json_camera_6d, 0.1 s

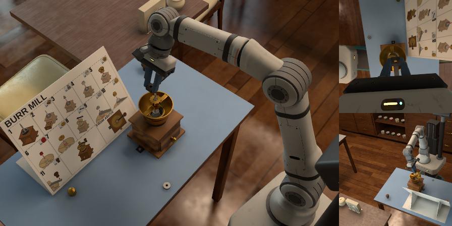R -56 -86 1298, -19 75 64, -76 -52 38, 23. Camera 1245, 1 -60 -80
{"arm": {"position": [-0.056, -0.086, 1.298], "rotation": [-0.615, 0.414, -0.671, -0.764, -0.522, 0.379], "gripper": 0.023}}

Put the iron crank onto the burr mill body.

{"arm": {"position": [-0.053, -0.082, 1.299], "rotation": [-0.616, 0.414, -0.670, -0.764, -0.522, 0.379], "gripper": 0.012}}
